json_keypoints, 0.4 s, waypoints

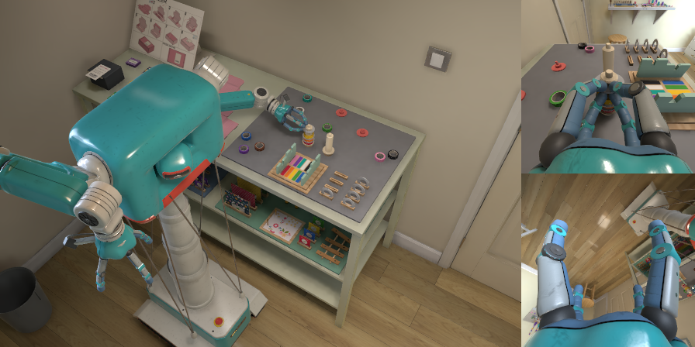R 316 -385 509, 0 0 -100, 0 100 0, 126, tips 0 -73 123, 72 0 123, 0 72 123, -72 0 123. L 187 585 102, 97 3 -25, 20 -70 68, 9, tips 0 11 123, 11 0 124, 0 -11 123, -11 0 123. Base. Camera 913 -646 1443, -40 52 -75, 81 58 -3
{"right": {"points": [316.3, -385.2, 629.2, 316.3, -458.2, 509.1, 316.3, -312.1, 509.2], "thumb": [0.0, -72.6, 123.2], "index": [72.4, 0.0, 123.3], "middle": [0.0, 72.4, 123.3], "ring": [-72.4, 0.0, 123.3]}, "left": {"points": [71.1, 581.0, 132.2, 190.0, 574.7, 111.6, 184.2, 594.9, 91.9], "thumb": [0.0, 11.1, 122.6], "index": [11.4, 0.0, 123.5], "middle": [0.0, -11.1, 122.9], "ring": [-11.0, 0.0, 123.2]}, "base": [0.0, 0.0, 0.000]}

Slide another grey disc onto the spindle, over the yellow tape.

{"right": {"points": [316.4, -385.1, 629.2, 316.3, -458.1, 509.2, 316.3, -312.0, 509.2], "index": [72.3, 0.0, 123.3], "middle": [0.0, 72.3, 123.3], "ring": [-72.3, 0.0, 123.3]}, "left": {"points": [70.0, 581.0, 118.8, 189.0, 574.5, 98.2, 183.0, 595.0, 78.1], "thumb": [0.0, 10.5, 122.2], "index": [10.0, 0.0, 122.9], "middle": [0.0, -11.7, 121.9], "ring": [-11.5, 0.0, 122.1]}}
